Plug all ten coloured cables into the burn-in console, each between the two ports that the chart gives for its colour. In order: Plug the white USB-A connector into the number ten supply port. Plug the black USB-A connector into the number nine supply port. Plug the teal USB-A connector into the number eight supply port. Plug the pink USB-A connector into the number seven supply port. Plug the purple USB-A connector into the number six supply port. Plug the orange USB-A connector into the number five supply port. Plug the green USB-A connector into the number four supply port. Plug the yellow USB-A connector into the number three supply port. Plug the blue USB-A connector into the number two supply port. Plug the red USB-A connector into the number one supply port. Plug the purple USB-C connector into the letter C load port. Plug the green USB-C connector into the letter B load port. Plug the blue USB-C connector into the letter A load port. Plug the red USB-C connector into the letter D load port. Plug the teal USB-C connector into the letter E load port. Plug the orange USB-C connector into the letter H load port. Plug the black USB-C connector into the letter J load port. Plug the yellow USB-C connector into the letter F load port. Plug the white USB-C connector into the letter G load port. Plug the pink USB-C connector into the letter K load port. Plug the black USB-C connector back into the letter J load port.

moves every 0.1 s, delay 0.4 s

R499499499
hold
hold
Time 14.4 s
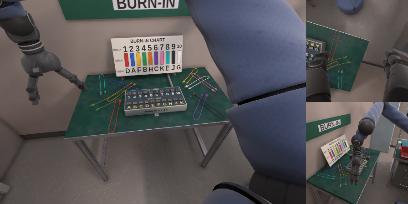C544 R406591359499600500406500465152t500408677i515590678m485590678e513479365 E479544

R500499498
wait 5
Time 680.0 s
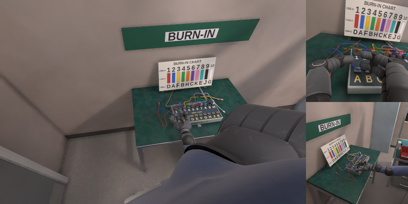C550 R548711398493530595599492510013t500481659i515517660m485517660e598670216 E465550

R500490496494498481500e503501506
R499491497492496472500e501504510
R498493497492495467500e496507513
R498494498491493466500e493508515
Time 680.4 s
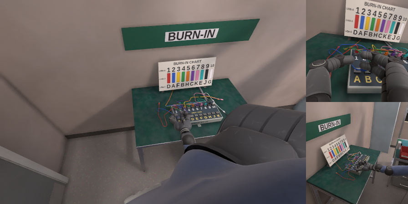C550 R548709397495533594598486511013t500481659i515517660m485517660e598670216 E465550

R499495498489491467500e494509517
R499494499487490468500e493510520
R499495498485489472500e495510524
R499494499482489477500e498510530
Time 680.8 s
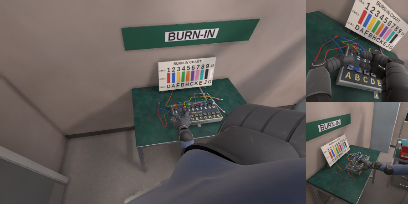C550 R548706396504544590582447522013t500481659i515517660m485517660e598672220 E465550

R500495499479489480500
R500495500479490485500e486515535
R499496499481491491500e487512531
R499496499483492494500
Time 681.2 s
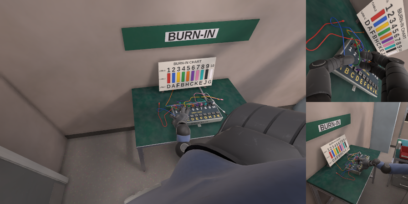C550 R548705395511559580549426547014t500481659i515517660m485517660e597675229 E465550

R500496500484492495500
R500496501483492495500
R501496500481491496500
R503495500476487498500e475513532
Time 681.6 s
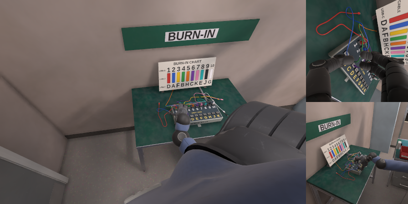C550 R549704394511576564529436571014t500481659i515517660m485517660e594680243 E465550

R501494499472485500500e436527519
R500494496477487501500e444521518
R504495495486492501500e469510514
R505498498493497501500e485505508
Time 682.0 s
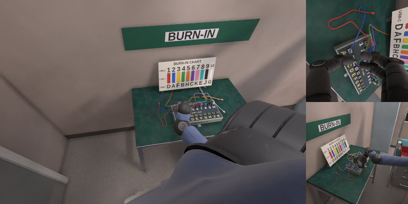C550 R549703394508590543513457589014t500481659i515517660m485518660e599679261 E465550

R504500502
R501500503
hold
hold
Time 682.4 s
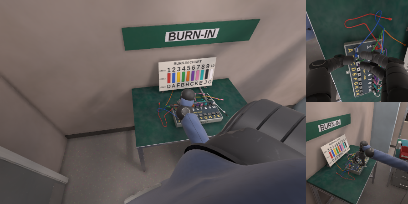C550 R551702392502598521501479598014t500481659i515517660m485518660e586685266 E465550

hold
hold
hold
hold
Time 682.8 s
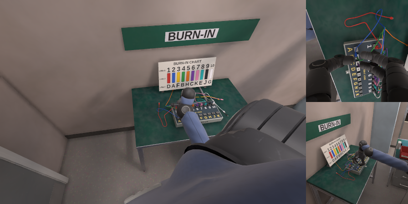C550 R551703393502598520501480598014t500481659i515517660m485518660e585685267 E465550

hold
R500498498
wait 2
R500499499501499499500
R500501499503498498500
R501503499506497496500
R501506500510495493500
R501509500513493491500
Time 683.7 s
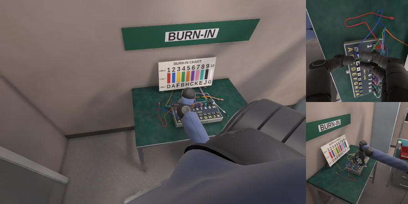C550 R551702393502598521501479598014t500481659i515517660m485518660e585685267 E465550

R502511500515491490500
R502511499516491490500
R500509499513493492500
R499506500510494494500
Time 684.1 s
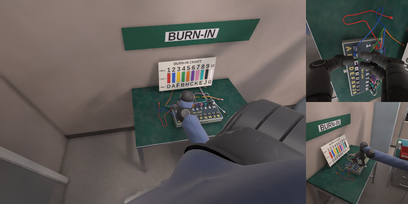C550 R551705394508595531493470595014t500481659i515517660m485518660e595681261 E465550

R498505500508495495500e535478518
R497505499507495496500e528479523
R495507498506496496500e520483521
R498509498506497496500e513487516
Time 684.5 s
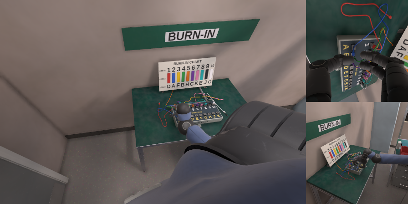C550 R552710395517585550478454586014t500481659i515517660m485518660e624666268 E465550

R498511497504498498500e501499499
R499510497
R499507497
R498504498
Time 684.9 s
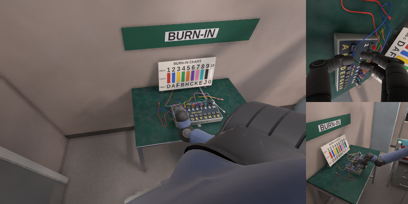C550 R552713395518578559469447579014t500481659i515517660m485518660e636655281 E465550

R498501499
hold
hold
hold
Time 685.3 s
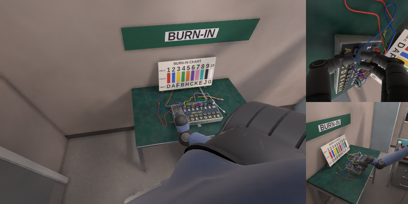C550 R552718395518577562468446577014t500481659i515517660m485518660e635657279 E465550

hold
hold
R498498498
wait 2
R498498499
hold
R498499499
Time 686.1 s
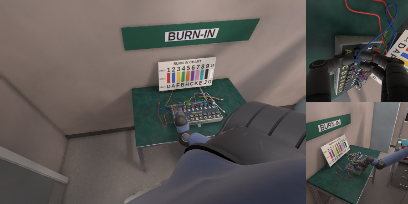C550 R552718395518577561468446577014t500481659i515517660m485518660e635657278 E465550

R498500499
R499498498
hold
hold
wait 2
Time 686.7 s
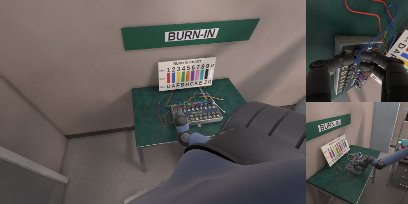C550 R552718395518577561467446578013t500482659i515517660m485518660e635657278 E465550

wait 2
R498499499499500499500
R498499499497501499500
R498499500497502499500
R498500499497501499500
R498500499496501499500
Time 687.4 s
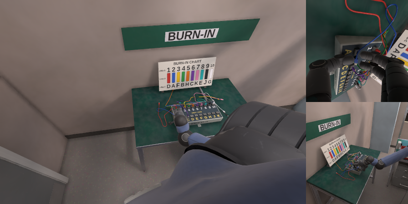C550 R552718395518577561468446578014t500481659i515517660m485518660e635657279 E465550

R499498498500500500500
R498497498
hold
hold
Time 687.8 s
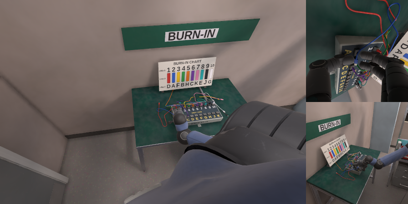C550 R552719395520579557468450581013t500482658i515517660m485518660e634657283 E465550

hold
hold
R498498499499501500500t500503500i500498500m500498500
R498499499t500507500i500495500m500495500
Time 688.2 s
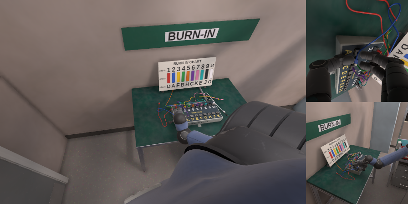C550 R552718395520579558468450580013t500481659i515517660m485518660e635657282 E465550

Rt500506500i500495500m500495500
R498499499t500505500i500494500m500495500
Rt500503500i500494500m500495500
Rt500499500i500494500m500499500
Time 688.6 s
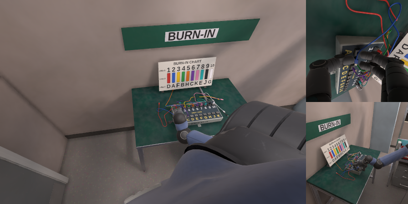C550 R552719395521580557469450581009t500484659i515515660m485516660e634657283 E465550

Ri500494499
Ri500494500
Rt500503498i500500499m500497498
Rt500505498i500500499m500496498
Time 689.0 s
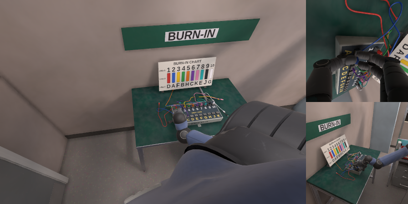C550 R552719396521580557469450581001t500487660i515508661m485513661e634657282 E465550

Rt500507497i500499498m500494498
R498496497t500507496i500497498m500493497
R497494496
R496491495
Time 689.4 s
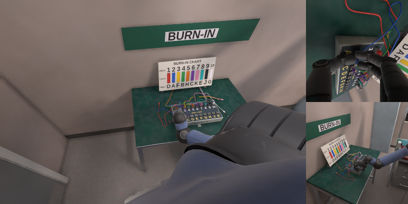C550 R552719396521580557469450581000t500487659i515505660m485513661e634657282 E465550

R496490494
R497493495
hold
hold
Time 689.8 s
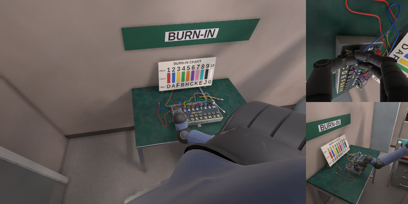C550 R552717395520580557469450581000t500489658i515503658m485513662e636655287 E465550

hold
hold
R497498498
R497497497
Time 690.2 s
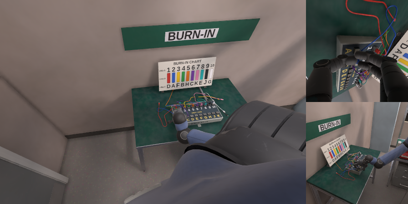C550 R552716394521580557469450581000t500489658i515503658m485513662e638652291 E465550

R497497497
hold
hold
hold
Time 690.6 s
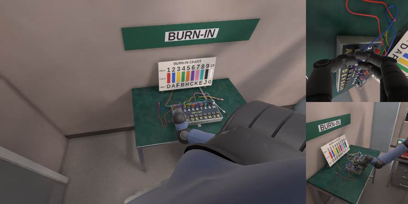C550 R551716394521580557469450581000t500489658i515503658m485513662e639651292 E465550

hold
hold
R497495497
R497493495501500501500
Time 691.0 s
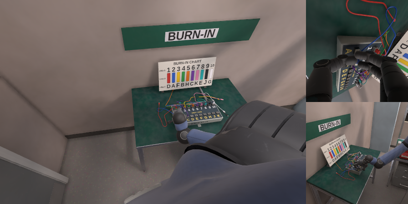C550 R551716394521580557469450581000t500489658i515503658m485513662e639651293 E465550

R497490493505502505500
R498488489509505509500e500510456
R499488490511505511500e503507442
R500492494510503512500e503504432
